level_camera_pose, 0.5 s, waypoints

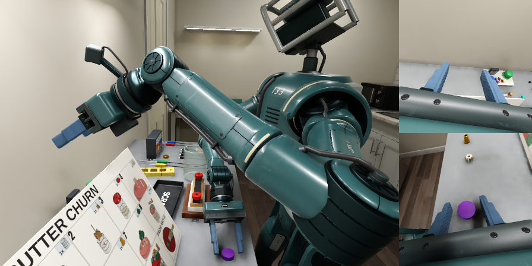R 93 475 542, 10 63 -77, -99 0 -12, 53. L -221 140 434, -81 57 15, 19 1 98, 61. Base. Camera 499, 1 28 96, 100 -4 0
R523619385510563423401500488053 L445535358419557515519501598061 B500500500

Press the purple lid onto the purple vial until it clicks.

R523622385
